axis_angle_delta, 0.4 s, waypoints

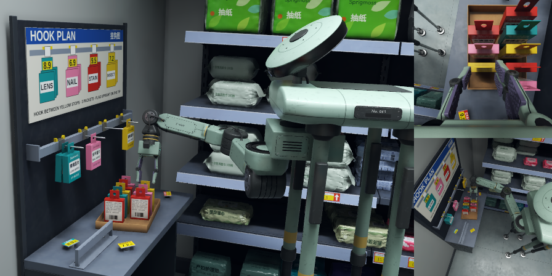R 645 -394 132, 2 40 -92, 100 -6 0, 47. Base. Camera 394 1345 720, 1 -97 -23, -100 -2 5

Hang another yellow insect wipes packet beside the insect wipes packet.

position: 0.0 0.6 -1.5; gripper: 3.2
base: 0.0 0.0 0.0
